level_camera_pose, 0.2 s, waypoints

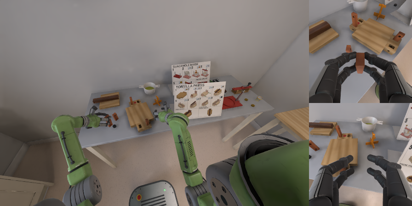R 38 571 438, -30 62 72, 92 0 38, 32, tips 18 -24 146, 18 24 146, -18 24 146, -18 -24 147. L -323 594 401, 37 72 59, 85 -1 -52, 11, tips 18 13 145, 18 -14 146, -18 -14 146, -18 13 145. Base. Camera 751, 0 74 68, 100 0 0
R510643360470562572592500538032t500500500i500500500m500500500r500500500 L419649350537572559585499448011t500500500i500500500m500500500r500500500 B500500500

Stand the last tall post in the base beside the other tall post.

L432648362519573566596500472000t500471482i500542471m500542471r500459472
